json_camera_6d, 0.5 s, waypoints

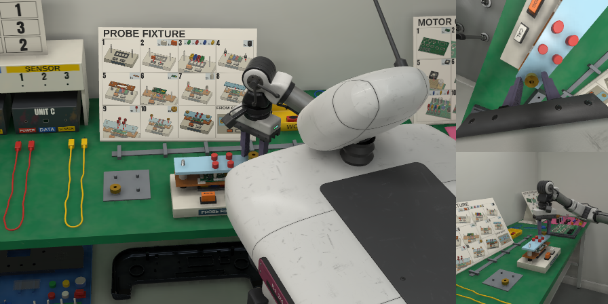R 61 7 1827, -4 80 59, -80 -38 47, 38. Camera 1205, 3 -80 -60
{"arm": {"position": [0.061, 0.007, 1.827], "rotation": [-0.604, 0.456, -0.653, -0.796, -0.383, 0.469], "gripper": 0.038}}

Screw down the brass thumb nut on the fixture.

{"arm": {"position": [0.062, 0.008, 1.826], "rotation": [-0.098, 0.588, -0.803, -0.994, -0.088, 0.058], "gripper": 0.038}}
